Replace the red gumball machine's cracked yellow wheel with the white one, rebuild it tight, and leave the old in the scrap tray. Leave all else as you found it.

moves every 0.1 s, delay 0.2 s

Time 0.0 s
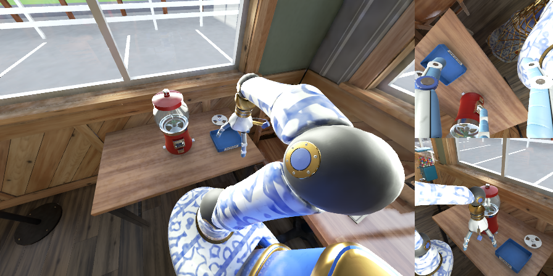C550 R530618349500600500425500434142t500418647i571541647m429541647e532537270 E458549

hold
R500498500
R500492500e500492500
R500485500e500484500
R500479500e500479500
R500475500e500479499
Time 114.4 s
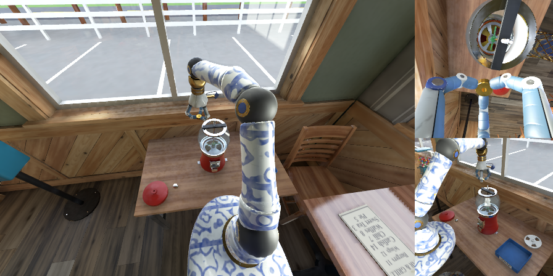C549 R485621391500600500476500403023t500480631i517510631m482510631e526552320 E493549

R467540495500515500500
R470542492501516501500
R473542489501517501500
R475543487500518500500
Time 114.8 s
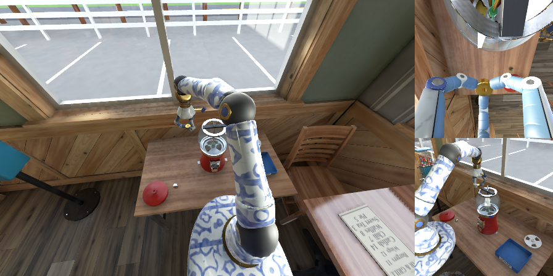C549 R469639390500600499456500410023t500480631i517510631m482510631e516559326 E493549

R477544487500518500500
R479546487500517500500
R482546487500517500500
R484548488500518500500
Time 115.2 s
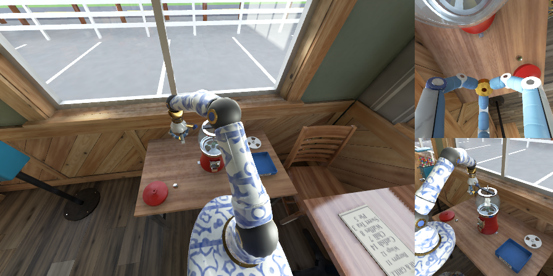C549 R458658385500600500434500425023t500480631i517510631m482510631e508564328 E493549

R486549491501518501500
R488549492500518501500
R491550494500517500500
R493551495500515500500
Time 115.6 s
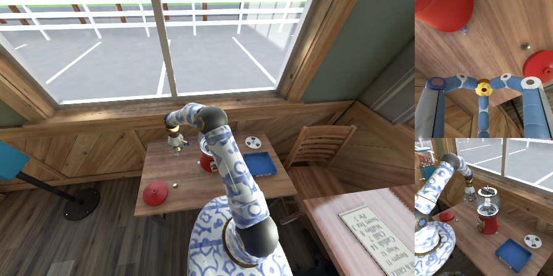C549 R452677381500600500418500443023t500480631i517510631m482510631e500573331 E493549

R494552496500514500500
R496550498501513500500
R498545498501510500500
R500536499501507501500
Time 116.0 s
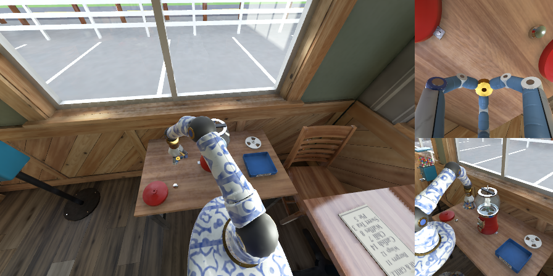C549 R448703379500600499406500466023t500480631i517510631m482510631e492586334 E493549

R500525500
R500517500500501500500
R500508500t500504498i494497497m507496496
Rt500502499i496498498m505497497
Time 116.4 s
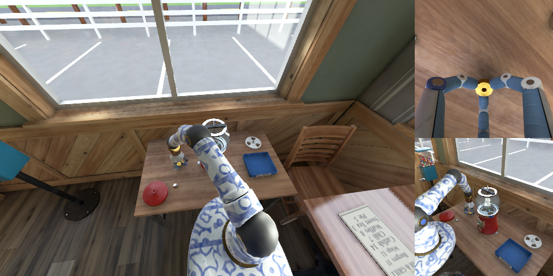C549 R447718378500600500403500475023t500480631i517510631m482510631e488597336 E493549

hold
Rt500503498
R500500500
R500501500
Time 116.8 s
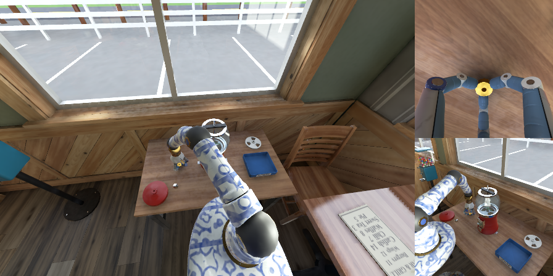C549 R448719378500600500403500475024t500480632i517510631m482509632e488599336 E493549

R500503500
R500504500
R500504500
R500504500
